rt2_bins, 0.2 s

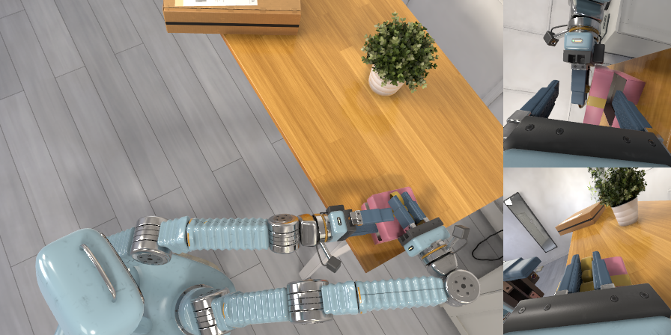R 402 -554 1026, 74 67 -9, 63 -73 -25, 21. L 342 -519 1019, 43 -90 -4, -2 4 -100, 93. Camera -18 -283 2031, 36 7 -93, 29 -96 4

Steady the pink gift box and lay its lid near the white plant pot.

0 126 131 131 113 120 130 254 128 128 128 128 128 128 0
